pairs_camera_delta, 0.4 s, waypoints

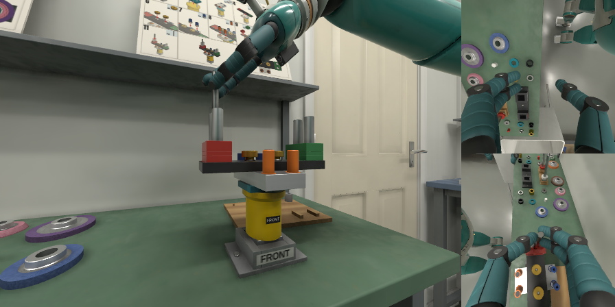R -19 -104 223, -72 68 -9, -25 -14 96, 1, tips 0 -9 145, 12 8 145, -12 10 146. L -264 -74 53, 1 100 1, 28 1 -96, 56, tips 0 37 146, 12 -36 147, -12 -36 147. Base. Head -18 0. Camera 162, 0 -100 0

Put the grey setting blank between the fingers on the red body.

R: position x=+1 y=+6 z=+0 rotation rx=-0.3 ry=+0.1 rz=+0.8 grip=-1 thumb thumb_x=+0 thumb_y=+10 thumb_z=-4 index index_x=+0 index_y=-7 index_z=-3 middle middle_x=+0 middle_y=-12 middle_z=-5 | L: position x=+0 y=+0 z=+0 rotation rx=-0.1 ry=-0.2 rz=+0.2 grip=+1 thumb thumb_x=+0 thumb_y=-1 thumb_z=+0 index index_x=+0 index_y=+0 index_z=+0 middle middle_x=+0 middle_y=+0 middle_z=+0 | base forward=+0 left=+0 turn_left=+0.0 | head pan=+0.1 tilt=+0.0
